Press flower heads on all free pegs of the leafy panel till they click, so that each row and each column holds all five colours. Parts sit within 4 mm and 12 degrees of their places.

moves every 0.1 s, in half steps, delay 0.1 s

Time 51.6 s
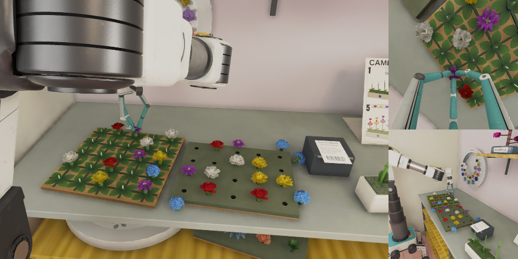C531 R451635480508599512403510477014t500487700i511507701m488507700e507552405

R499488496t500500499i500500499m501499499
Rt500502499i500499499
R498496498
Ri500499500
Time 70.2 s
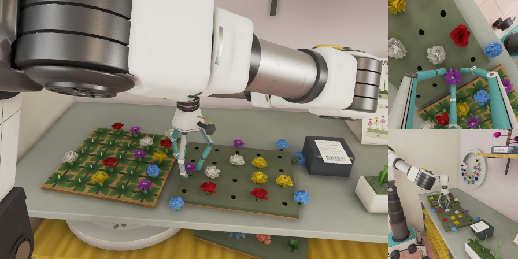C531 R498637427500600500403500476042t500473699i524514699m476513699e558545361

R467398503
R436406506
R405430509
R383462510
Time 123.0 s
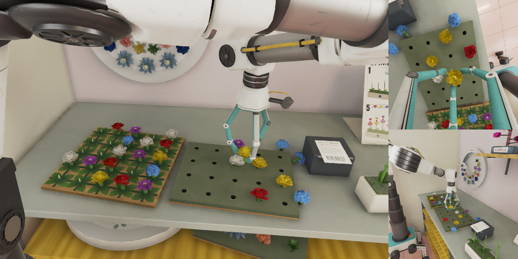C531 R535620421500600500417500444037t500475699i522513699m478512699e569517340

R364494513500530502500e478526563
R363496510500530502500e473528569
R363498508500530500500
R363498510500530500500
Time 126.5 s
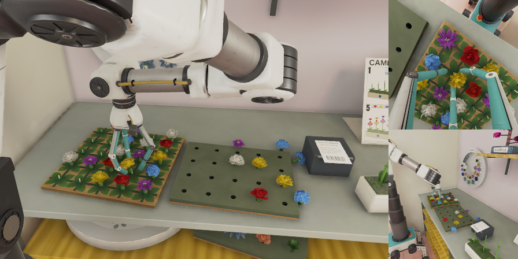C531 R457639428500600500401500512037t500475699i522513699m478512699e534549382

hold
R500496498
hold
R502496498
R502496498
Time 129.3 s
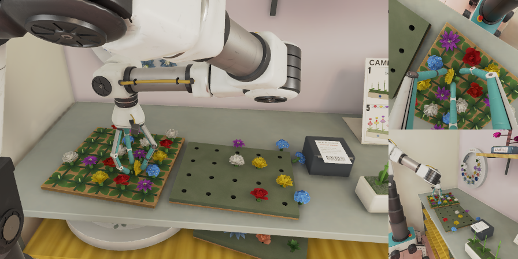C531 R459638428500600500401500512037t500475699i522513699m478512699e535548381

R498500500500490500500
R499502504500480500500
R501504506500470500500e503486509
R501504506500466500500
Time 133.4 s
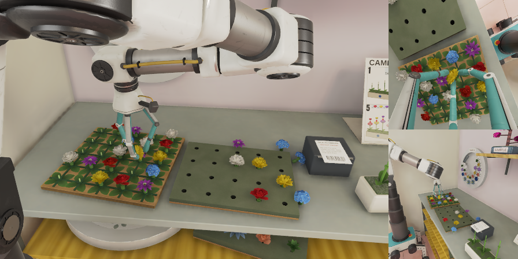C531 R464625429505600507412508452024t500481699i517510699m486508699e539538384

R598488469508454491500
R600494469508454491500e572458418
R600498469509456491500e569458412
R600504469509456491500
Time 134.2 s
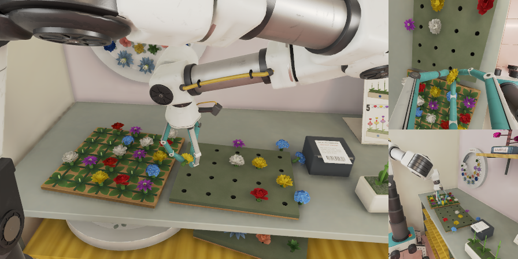C531 R501628419507597522456523413023t500481699i517510699m487508698e564525352

R528556488509456491500
R509544491509456491500
R501532496509454491500
R499520496509454491500
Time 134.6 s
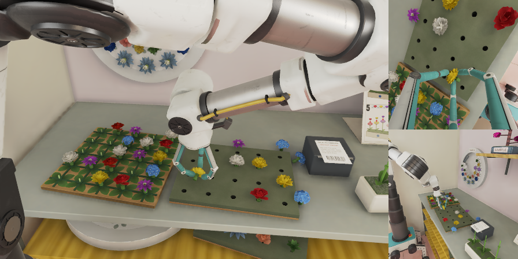C531 R505637418506596528480529406023t500481699i517510699m487508698e565526348

R501512496509458491500
R501504496507472495500
R498500498502486498500
R496498499
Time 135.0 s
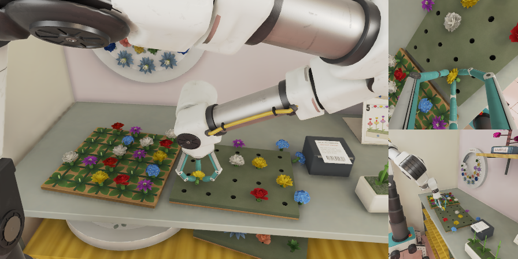C531 R505639418502594534503534406023t500481699i517510699m487508698e566526345

hold
hold
Ri498498500m500499500
Rt500501500i499499500m500499500
Rt500499500i501500500m499500500
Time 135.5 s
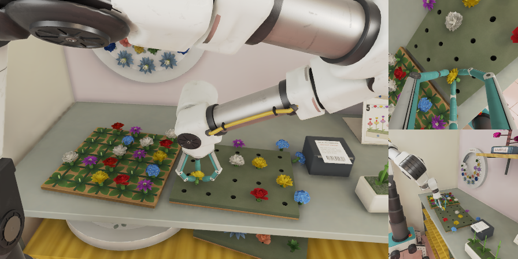C531 R505639418502594533503533406023t500481699i517510699m487507698e566526345

Rt500498500i501501500m499501500
Rt500498500i502501500m498502500
Rt500498500i502501500m498502500
Rm497502500
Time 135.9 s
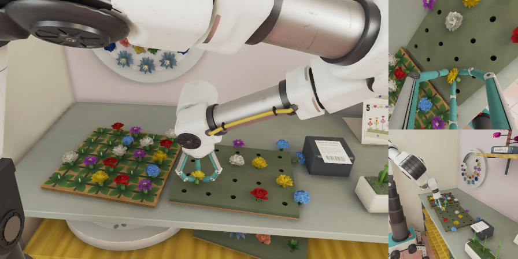C531 R505639418502594533503533406027t500479699i518510699m485508698e566526345

Rt500499500m496502501
Rt500498500i502501500m495503501
Rt500497500i503502500m495503501
hold
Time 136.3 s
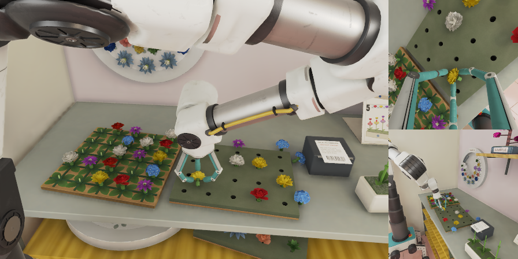C531 R505639418502594533503533406034t500476699i520512699m480511699e566526345

hold
Rt500497500i502501500m497501500
Rt500497500i503501500m497502500
Rt500497500
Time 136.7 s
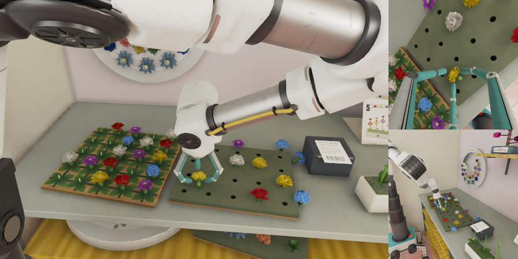C531 R505639418502594533503533406042t500472699i524514699m476514699e566526345

hold
Rt500497500i502502500m498501500
Rt500497500i503502500m497501500
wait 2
Rt500497500i502501500m498502500
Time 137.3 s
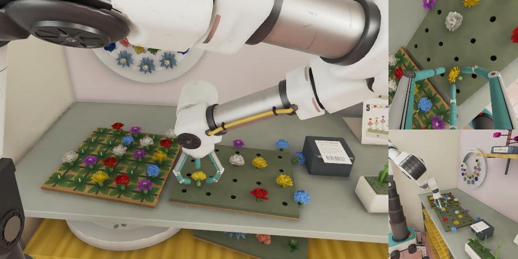C531 R505639418502594533503533406051t500468700i528516699m472516699e566526345

R498490502492510501500i502501500
R499480504481518503500t500498500
R497464506475526506500
R497452506473528506500
R497448504473528506500e498470528
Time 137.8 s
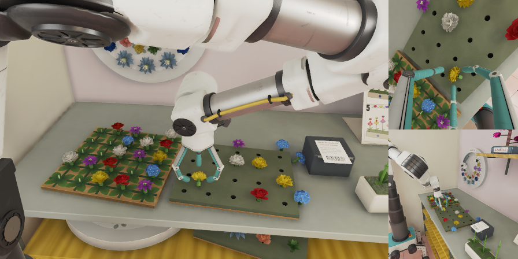C531 R505637419503597525494525403055t500466700i529517699m471517699e565525348

R500452502473528506500e495468532
R499462504472528508500e493474531
R497474504472526508500
R498484502481518505500
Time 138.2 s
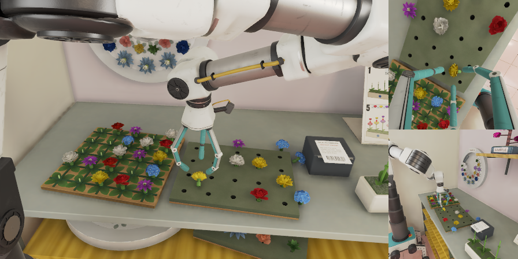C531 R505628418501600506474506404056t500466700i529517699m471517699e564519355

hold
hold
hold
hold
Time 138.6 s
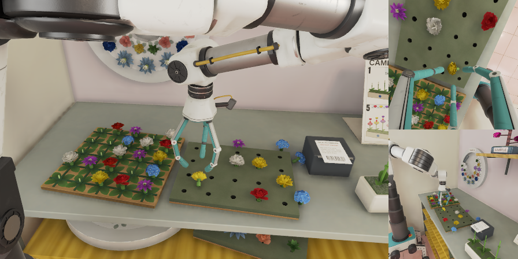C531 R505627418499600500469500405056t500466700i529517699m471517699e563519357

hold
hold
R498498498500538500500
R498498498500574500500
R498498498500602500500
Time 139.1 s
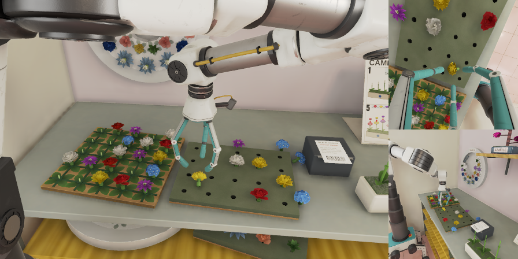C531 R505627418499600500457500410056t500466700i529517699m471517699e563519356

R498498498500608500500
R498498500500610500500
R496498497500608500500e501504496
R496498499500608500500
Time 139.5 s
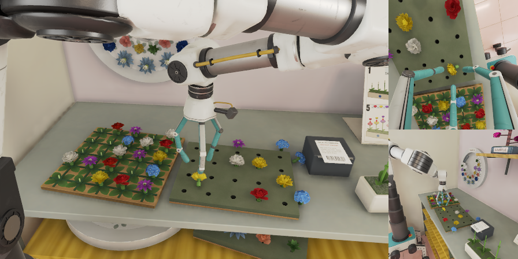C531 R505627418499600500415499448056t500466700i529517699m471517699e563521355

R496498497500602500500
R498498498500572500500
R498498498500536500500
hold
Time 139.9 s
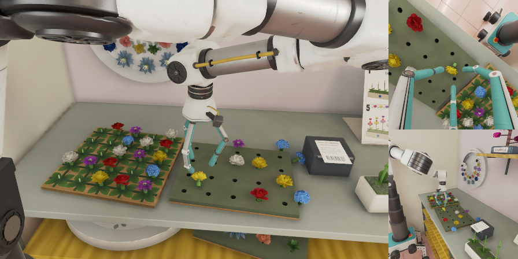C531 R505627418499600500400499508056t500466700i529517699m471517699e563522355

hold
hold
R498496498500510500500
R498494498500520500500
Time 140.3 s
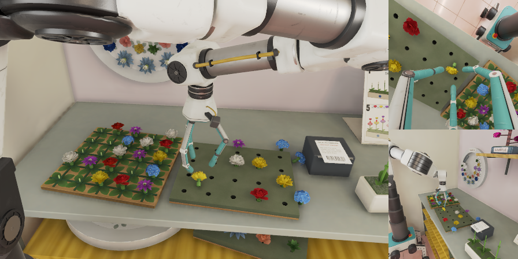C531 R505627418499600500401499510056t500466700i529517699m471517699e563522355

R498492500500530500500
R500492502500538500500
R499496504500542500500
R499498504500542498500
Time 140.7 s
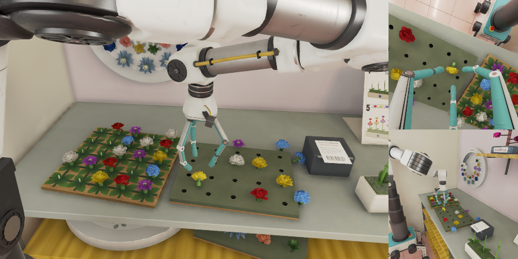C531 R505626419499600500404499529056t500466700i529517699m471517699e563523354

R500500502500538498500
R498500500500530500500
R498500500500518500500
R498498498500508500500
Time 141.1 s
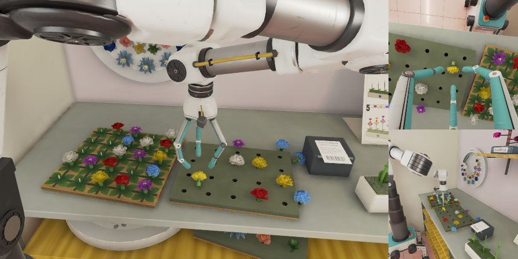C531 R506627419500600500413500550056t500466700i529517699m471517699e563523355

hold
hold
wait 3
R498512502498502500500
R499528506496502499500
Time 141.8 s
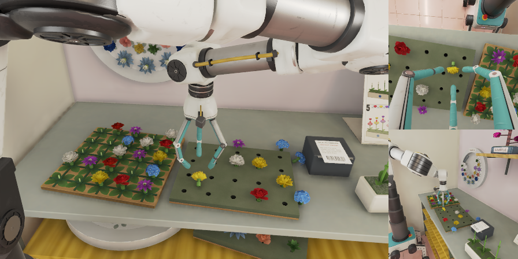C531 R506627419500600500414500551056t500466700i529517699m471517699e563524354

R499544506494504501500
R499552504492504501500e486516522
R500548502492504501500
R500540500494504499500
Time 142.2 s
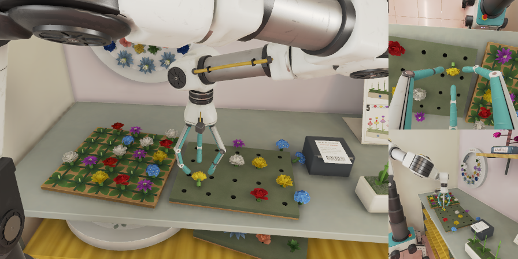C531 R506635420499600496415502553056t500466700i529517699m471517699e560527359

R498528500494504499500
R498516498494504499500
R496506497
hold
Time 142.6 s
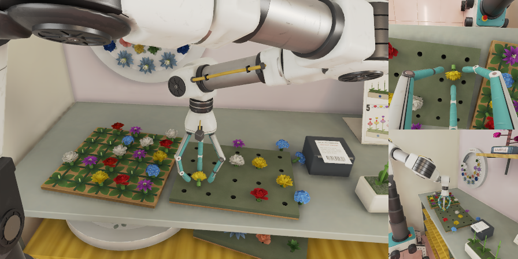C531 R506640420499600492417504555056t500466700i529517699m471517699e559529361

hold
R498498498t500503500i498499500m502498500
Ri496498499m504498499
Rt500503499m504498499
Rt500502500i498499500m502499500
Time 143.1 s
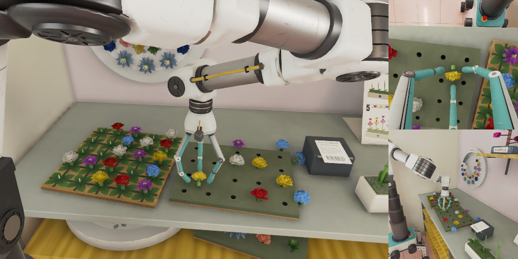C531 R506640420499600491417504555051t500468700i528516699m473516699e559529362

Rt500502500
Rt500502500i498499500m502498500
Rt500502500i497498500m503498500
Rt500501500i499499500m501499500
Rt500503500i498499500m502499500
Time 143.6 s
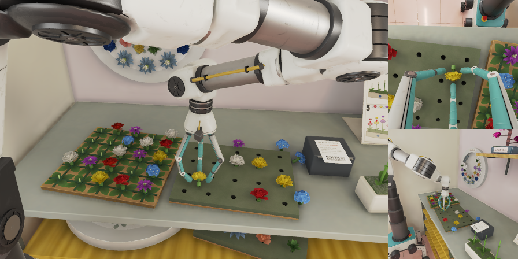C531 R506640420499600491417504555043t500471699i524514699m477514699e559529361

Rt500501500m501500500
Rt500502500i497498500m503498500
Rt500502500i497498500m503498500
Ri499499500m501499500
Rt500503500i498499500m502499500
Ri499499501m501500501
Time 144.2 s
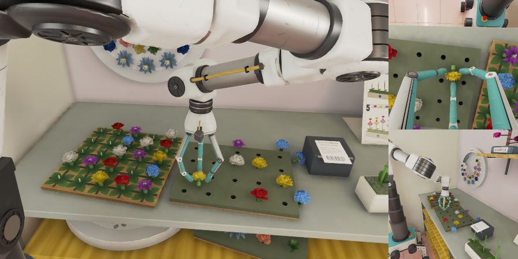C531 R506640420499600491417504555036t500475699i521512699m480512699e559529361

Ri497499500m503498500
Rt500502499i497498499m503498499
Rt500502500i497498499m504498499
Rt500502500
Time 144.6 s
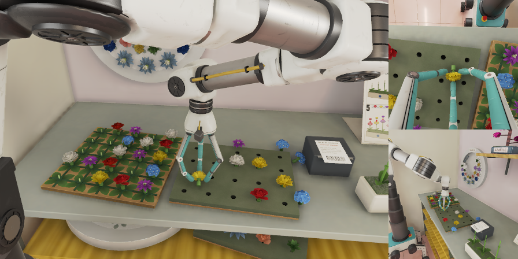C531 R506640420499600491417504555031t500477699i519511699m481511699e559529361

hold
Rt500502500i498500500m502498500
hold
hold
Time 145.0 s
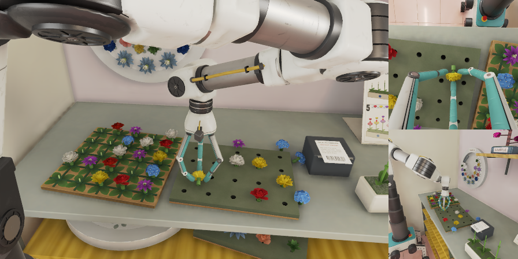C531 R506640420499600491417504555029t500478699i518510699m482511699e559529361

hold
R498496498
hold
R498494498
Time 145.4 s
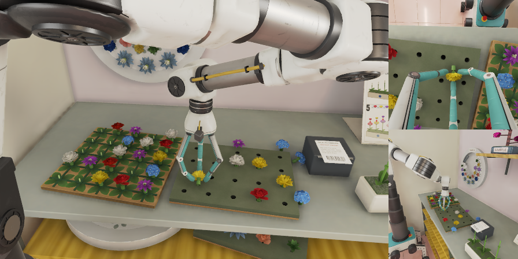C531 R506640420499600491417504555029t500478699i517510699m482511700e559529361

Rt500503500i497498500m504497499
hold
Rt500502499
Rt500502499i498500499
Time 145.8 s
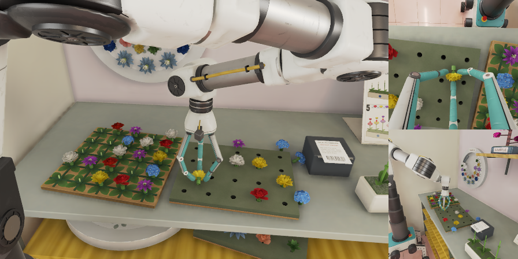C531 R506640420499600491417504555027t500479700i516509699m483510699e559529361

hold
hold
R498486498502500500500
R498474498504500501500
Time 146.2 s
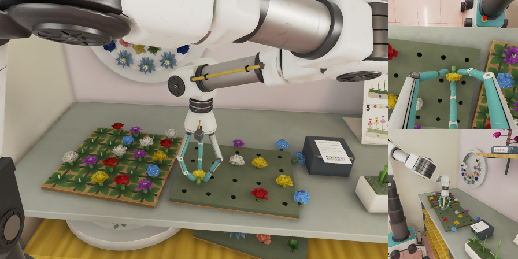C531 R506640420499600492417504555027t500479699i516509699m483510699e559529361

R498454498506500499500
R498440498508500499500
R498434498508500499500
R498438498506500499500
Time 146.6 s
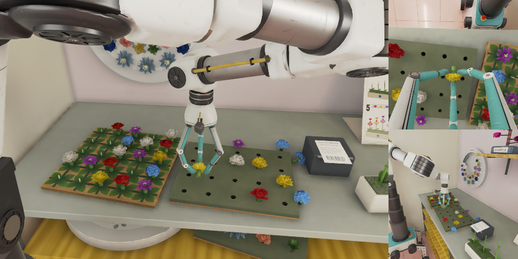C531 R506632420499600496417502556026t500479699i516509699m483510699e561526359

R496452497506500499500
R496466497506500499500
hold
R498490498
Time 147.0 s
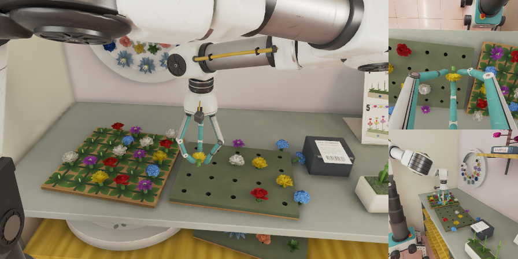C531 R506624420500600500417500556026t500479699i516509699m483510699e563523355

hold
hold
Ri499500500m502497499
R498498498500496500500
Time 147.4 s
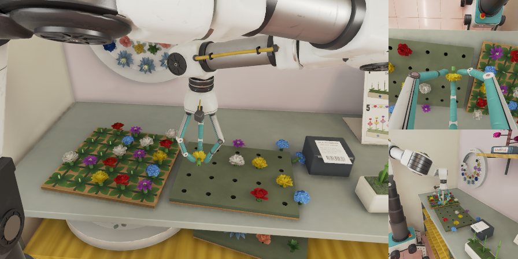C531 R506624420500600500417500556026t500479699i516509699m483510699e563523355

R498498498500472500500
R498498498500444500500
R498498498500426500500e502488502
R498498498500420500500
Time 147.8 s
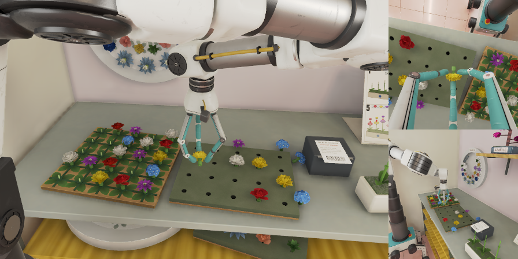C531 R506624420500600500407500537026t500479699i516509699m483510699e563522355

R498498500500418500500
R496498499500422500500
R496498497500446500500
hold
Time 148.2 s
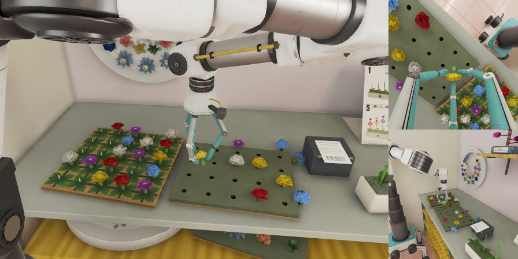C531 R506624420500600500401500489026t500479699i516509699m483509699e563521355

R498496498500492500500
hold
hold
R491498505500490500500i500499500m503498499
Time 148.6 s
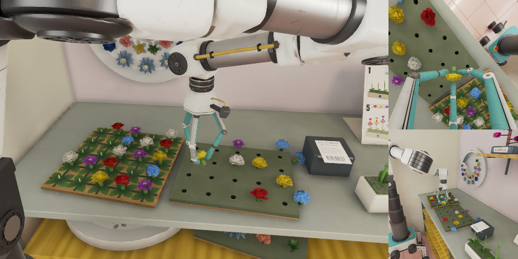C531 R506624420499600500402499482026t500479699i516509699m483509699e563521355

R482498509500480500500
R469498517500468500500
R460500524500460500500t500503499i499500500
R451508531502454500500
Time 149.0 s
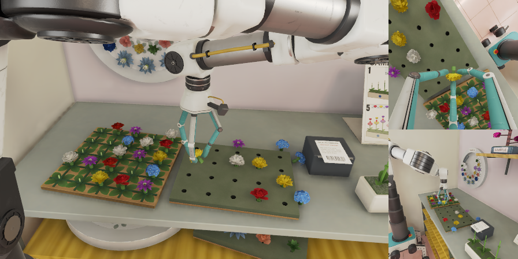C531 R503624422499600499405499469026t500479699i516508699m484510699e562521358

R448518534502454498500i498500500
R457528528500454498500m503497499e472512546
R469532519500454500500
R484526510502460500500
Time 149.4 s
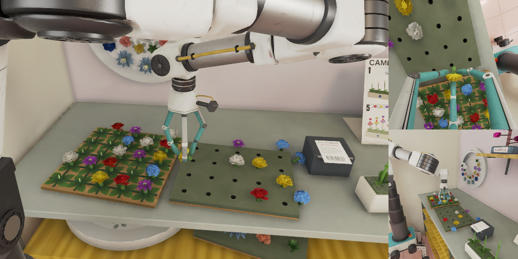C531 R495628428500600499418500443025t500480699i516509699m484510699e557524367

R491520503502468500500
R496510499500480500500
hold
R498498498500498500500
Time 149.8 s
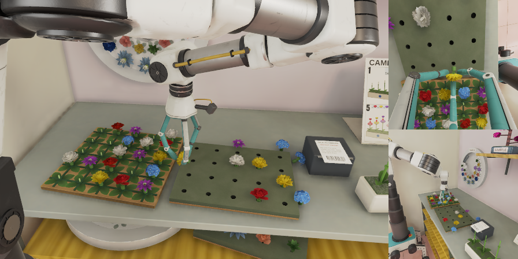C531 R493631429500600500429500429025t500480699i516509699m484509699e555525370

hold
hold
hold
hold
R503502496504500515500
